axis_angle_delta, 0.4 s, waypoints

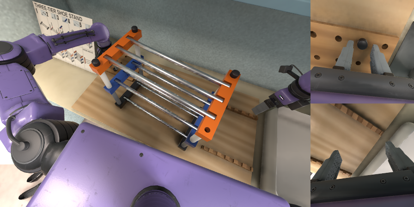R 461 -341 174, 0 0 -100, 59 -80 0, 94. L 524 441 66, 0 0 -100, 9 100 0, 38. Base. Head 20 64. Camera 109 21 632, 41 15 -90, 34 -94 0

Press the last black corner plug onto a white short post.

right position: 0.0 0.0 0.0
left position: 0.0 0.0 -0.9; rotation: -0.09 -1.00 -0.03 0.1
base: 0.0 0.0 0.0
